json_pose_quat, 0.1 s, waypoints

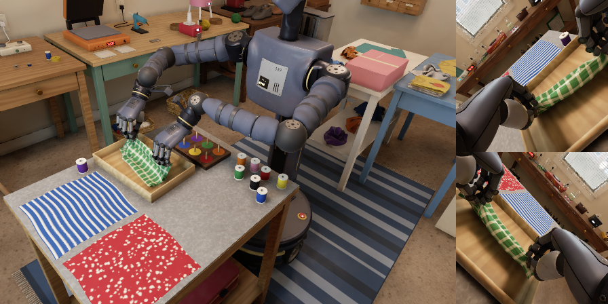R 605 -220 856, 13 4 -99, 93 34 14, 0, tips 17 47 120, 22 59 125, 4 55 123, -12 54 122, -27 56 109. L 604 -46 852, 14 -1 -99, -98 11 -14, 0, tips 17 -45 121, 21 -59 125, 4 -57 124, -12 -53 122, -28 -55 109. Base. Camera 1101 669 1525, -61 -53 -59, -69 72 7
{"right": {"position": [0.605, -0.220, 0.856], "rotation": [0.041, 0.572, 0.817, 0.056], "gripper": 0.000, "thumb": [0.017, 0.047, 0.120], "index": [0.022, 0.059, 0.125], "middle": [0.004, 0.055, 0.123], "ring": [-0.012, 0.054, 0.122], "little": [-0.027, 0.056, 0.109]}, "left": {"position": [0.604, -0.046, 0.852], "rotation": [0.048, -0.667, 0.742, -0.053], "gripper": 0.000, "thumb": [0.017, -0.045, 0.121], "index": [0.021, -0.059, 0.125], "middle": [0.004, -0.057, 0.124], "ring": [-0.012, -0.053, 0.122], "little": [-0.028, -0.055, 0.109]}, "base": [0.000, 0.000, 0.000]}

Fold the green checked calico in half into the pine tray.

{"right": {"position": [0.610, -0.220, 0.866], "rotation": [0.036, 0.572, 0.817, 0.053], "thumb": [0.018, 0.056, 0.116], "index": [0.021, 0.049, 0.121], "middle": [0.004, 0.053, 0.123], "ring": [-0.012, 0.055, 0.122]}, "left": {"position": [0.608, -0.046, 0.863], "rotation": [0.045, -0.667, 0.742, -0.049], "thumb": [0.017, -0.057, 0.116], "index": [0.020, -0.046, 0.120], "middle": [0.005, -0.052, 0.122]}, "base": [0.000, 0.000, 0.001]}
